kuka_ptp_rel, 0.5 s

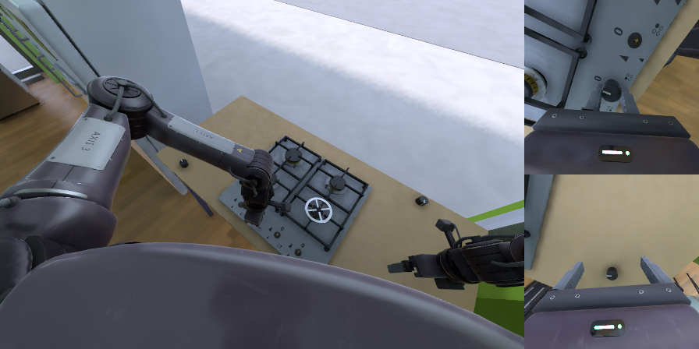R joints 89 111 -112 132 -72 -15 -78, 232 -403 959, 0 0 -100, 12 -99 0, 106. L joints 86 22 -118 114 -64 -15 -100, 328 61 902, 0 0 -100, -99 17 0, 32. Torso joints 838. Base. Head 10 58. Camera 122 10 1534, 52 9 -85, 17 -98 0

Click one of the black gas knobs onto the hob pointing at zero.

L: PTP_REL {A1 -1.22, A2 -0.39, A3 -0.83, A4 -1.61, A5 1.19, A6 -0.78, A7 -1.26}
L: GRIP(22.1)
